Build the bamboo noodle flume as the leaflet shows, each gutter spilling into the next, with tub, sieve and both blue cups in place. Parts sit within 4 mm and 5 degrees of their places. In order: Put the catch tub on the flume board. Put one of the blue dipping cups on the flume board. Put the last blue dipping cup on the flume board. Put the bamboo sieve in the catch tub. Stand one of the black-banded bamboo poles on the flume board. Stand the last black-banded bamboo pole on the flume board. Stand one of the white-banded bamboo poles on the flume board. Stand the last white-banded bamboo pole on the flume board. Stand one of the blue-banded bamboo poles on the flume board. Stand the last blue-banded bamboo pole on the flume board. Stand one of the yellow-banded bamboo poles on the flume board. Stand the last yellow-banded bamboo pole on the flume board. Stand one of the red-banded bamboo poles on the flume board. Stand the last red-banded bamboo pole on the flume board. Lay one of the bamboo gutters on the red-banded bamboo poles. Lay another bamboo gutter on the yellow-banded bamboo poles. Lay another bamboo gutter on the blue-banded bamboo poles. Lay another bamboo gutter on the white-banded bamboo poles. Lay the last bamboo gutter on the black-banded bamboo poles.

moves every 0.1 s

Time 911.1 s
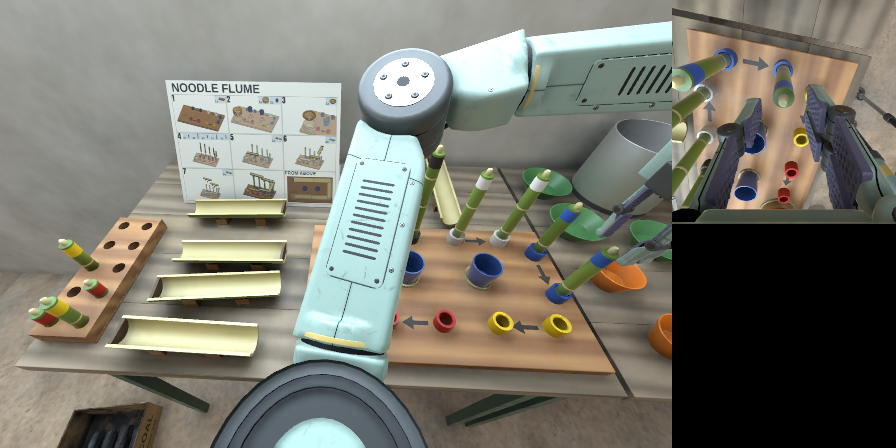C548 R605577314501600499515499401041e516535325 E492548

R467482498500500503500e476494502
R454487497499500503500e467506510
R447492497499500503500e460510511
R442496497e453507508
R441499496500500503500e449504503
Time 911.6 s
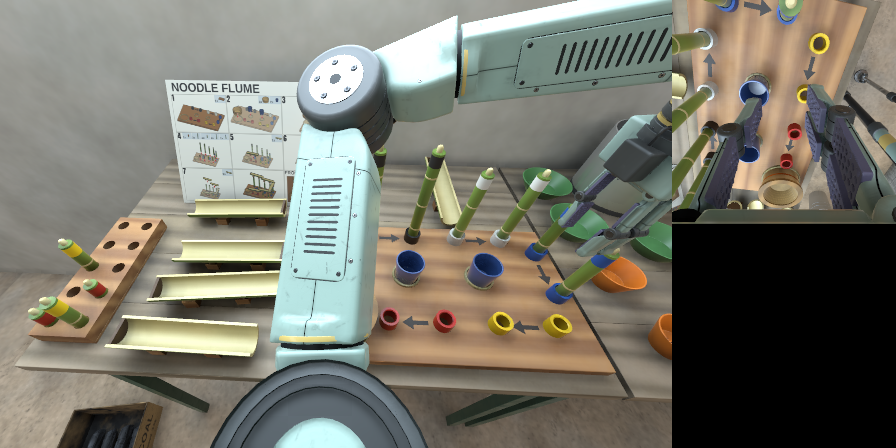C548 R582571312498600499515499401041e498535328 E492548

R440501496e447505501
R441502497e445502495
R440503497499500502500e442503491
R439504496
R441505497
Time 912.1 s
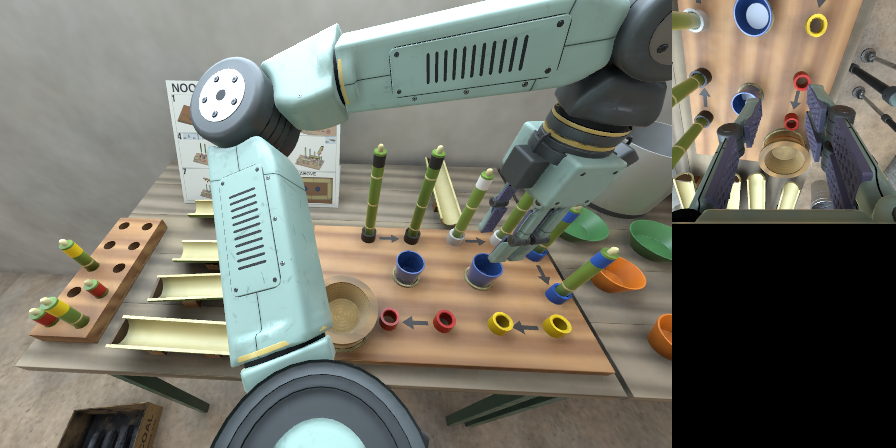C548 R552572310496600499515500401041e469538325 E492548

R441505497e444513482
R440505497499500502500e441504470
R440504497e439500461
R440504496e441500453
R441504496499500502500e445501448
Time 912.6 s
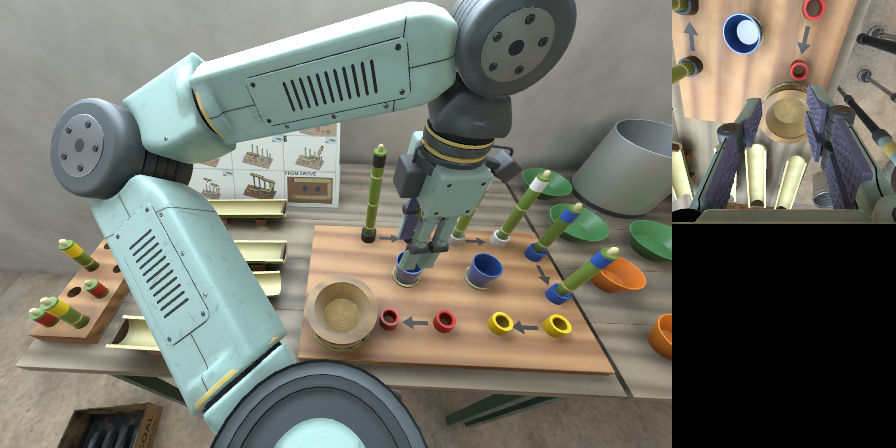C548 R524574309495600499515500401041e439542308 E492548

R441505497e448498438
R440504497e452502434
R442504496500500502500e460503433
R441504496e467502427
R442503496500500502500e476498423
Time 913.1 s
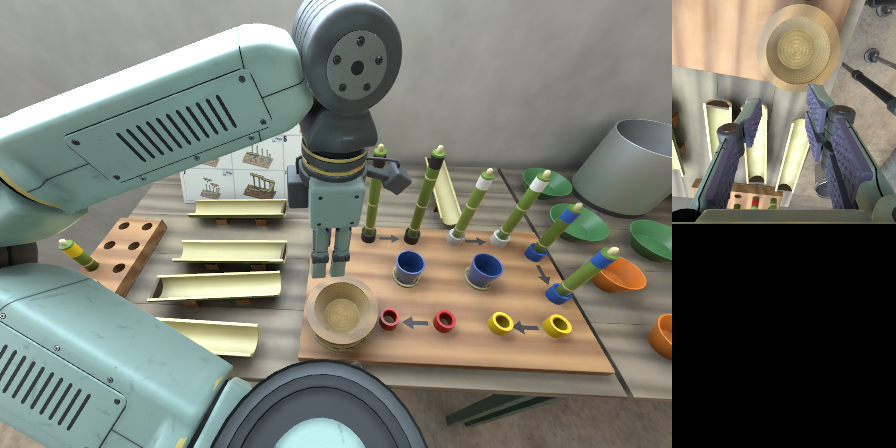C548 R494576306492600499515500401041e416543274 E492548

R441502497e484497422
R441502497500500502500e493495425
R440503496499499502500e499495429
R441503496500499503500e504498440
R441502497500500503500e506500448
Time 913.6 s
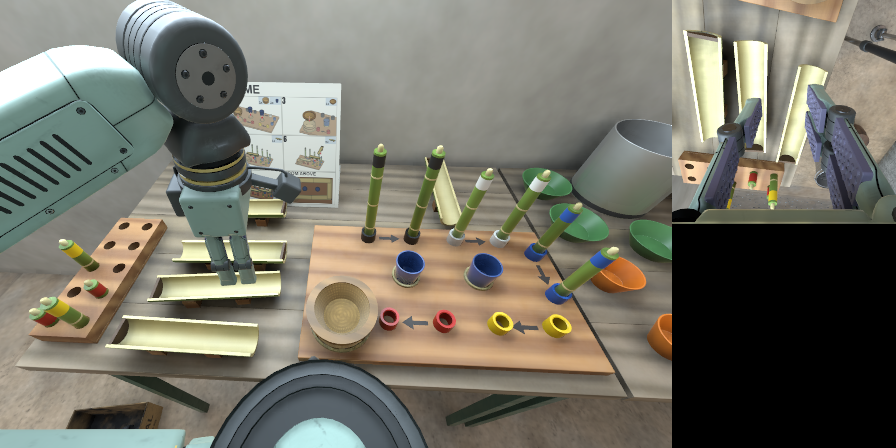C548 R461578304490599498516499401041e413542237 E492548

R442502497e509498455
R440502497500500503500e512494458
R441503496500500503500e512495467
R441503497500500503500e506504477
R441504497500500503500e502508484
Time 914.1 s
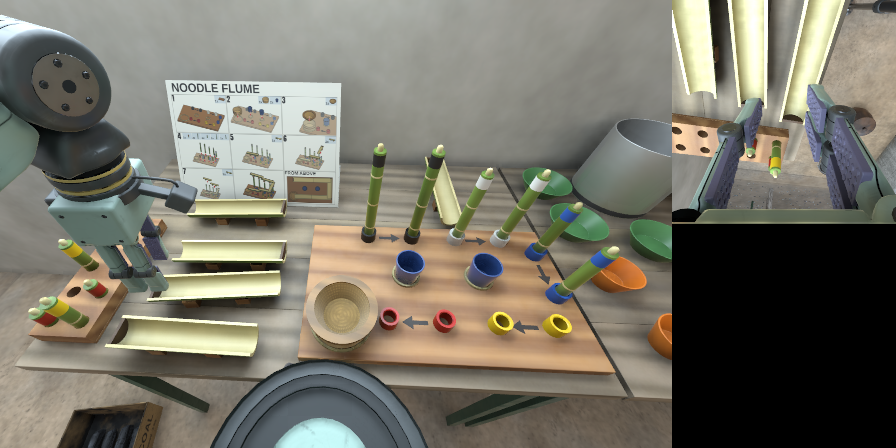C548 R431579301487599497515499401041e417542218 E492548

R440504497500500503500e506499485
R442505497500500503500e506497488
R441505497500500504500e501503495
R442508497500500504500e497509498
R443510497500500504500
